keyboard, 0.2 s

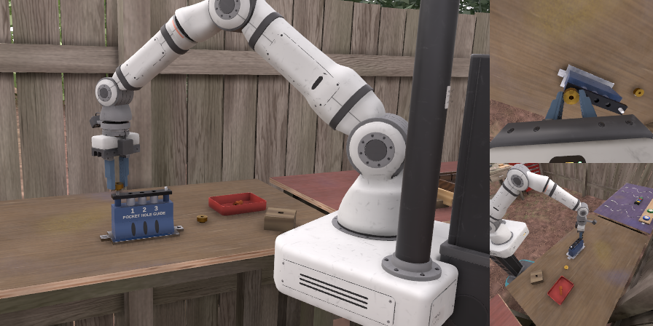R -305 324 1202, 1 100 0, 60 0 80, 28. Base. Camera 469, 1 21 98, 100 -3 0

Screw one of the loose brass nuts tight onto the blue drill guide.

> f1 x13
